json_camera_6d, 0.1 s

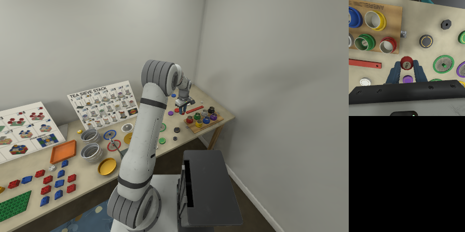R 61 -33 867, 0 70 71, -75 47 -47, 29. Base. Head -90 46. Camera 738, 0 -70 -72
{"arm": {"position": [0.061, -0.033, 0.867], "rotation": [0.660, 0.537, -0.525, -0.751, 0.468, -0.466], "gripper": 0.029}, "base": [0.000, 0.000, 0.000], "head": [-1.579, 0.799]}

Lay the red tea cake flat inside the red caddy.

{"arm": {"position": [0.109, -0.029, 0.894], "rotation": [0.567, 0.590, -0.575, -0.824, 0.404, -0.398], "gripper": 0.020}, "base": [0.000, 0.000, 0.000], "head": [-1.577, 0.799]}
